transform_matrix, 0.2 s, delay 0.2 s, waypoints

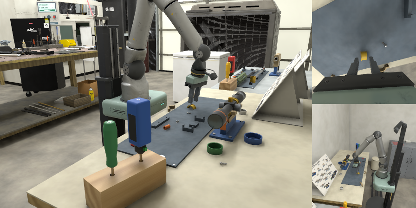R 362 18 46, -17 5 -98, -25 -97 0, 32. Base. Camera 791 -1048 378, -49 82 -30, 86 51 -2
matrix: 0.953 -0.252 -0.166 0.362 -0.248 -0.968 0.046 0.018 -0.173 -0.003 -0.985 0.046; gripper: 0.032
base: 0.000 0.000 0.000

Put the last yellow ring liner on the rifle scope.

matrix: 0.955 -0.244 -0.167 0.357 -0.239 -0.970 0.046 0.020 -0.173 -0.004 -0.985 0.028
